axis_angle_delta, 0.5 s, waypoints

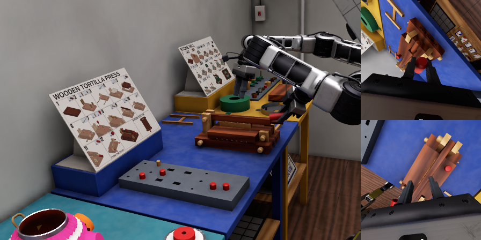R 584 -43 223, 13 25 -96, 87 -49 -1, 40. L 405 -60 150, 67 -9 -73, -46 73 -51, 26. Base. Camera -281 1175 643, 67 -67 -33, -73 -68 -9

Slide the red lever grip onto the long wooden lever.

right position: 5.0 -0.2 -8.2; rotation: 0.03 -0.07 -1.00 41.4
left position: -3.6 -5.8 -3.9; rotation: 0.77 -0.05 -0.64 21.8; gripper: 0.0
base: 0.0 0.0 0.0
